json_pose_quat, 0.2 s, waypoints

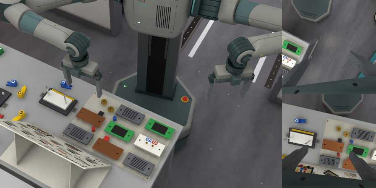R 523 -187 1035, 0 0 -100, 17 99 0, 128. L 449 364 1091, 0 0 -100, -39 92 0, 128. Base. Camera 1357 241 2279, -57 -13 -81, -25 97 2
{"right": {"position": [0.523, -0.187, 1.035], "rotation": [0.001, -0.084, -0.996, 0.001], "gripper": 0.128}, "left": {"position": [0.449, 0.364, 1.091], "rotation": [0.000, 0.197, -0.980, 0.001], "gripper": 0.128}, "base": [0.000, 0.000, 0.000]}

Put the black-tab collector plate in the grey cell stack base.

{"right": {"position": [0.523, -0.188, 1.034], "rotation": [0.001, -0.084, -0.996, 0.000]}, "left": {"position": [0.449, 0.362, 1.091], "rotation": [0.000, 0.197, -0.980, 0.000]}, "base": [0.012, 0.040, -0.042]}
